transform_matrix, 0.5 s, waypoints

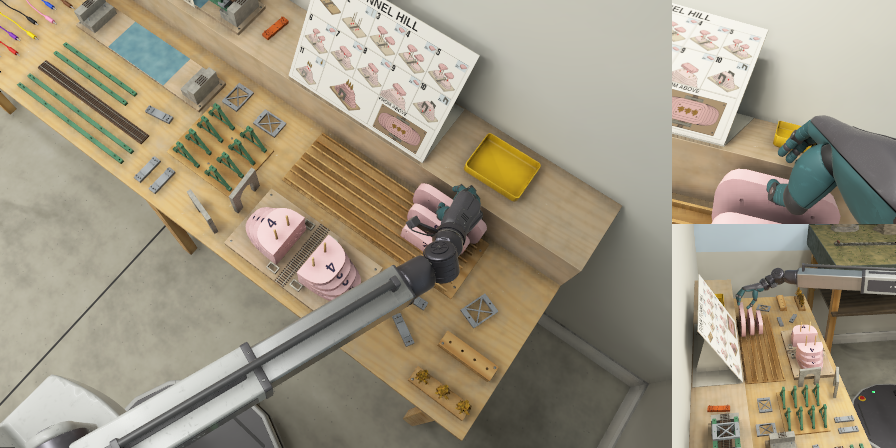R 966 -145 143, 38 43 -82, 92 -12 37, 34, tips 15 23 121, 21 72 123, 4 72 123, -13 72 120, -28 74 108. Base. Camera 381 -296 1386, 27 23 -93, 66 -76 0
matrix: -0.057 0.921 0.385 0.966 0.895 -0.123 0.428 -0.145 0.441 0.369 -0.818 0.143; gripper: 0.034; thumb: 0.015 0.023 0.121; index: 0.021 0.072 0.123; middle: 0.004 0.072 0.123; ring: -0.013 0.072 0.120; little: -0.028 0.074 0.108
base: 0.000 0.000 0.000

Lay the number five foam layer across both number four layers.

matrix: -0.066 0.912 0.404 0.969 0.901 -0.120 0.417 -0.146 0.429 0.391 -0.814 0.137; index: 0.021 0.073 0.123; middle: 0.004 0.073 0.123; little: -0.028 0.075 0.108
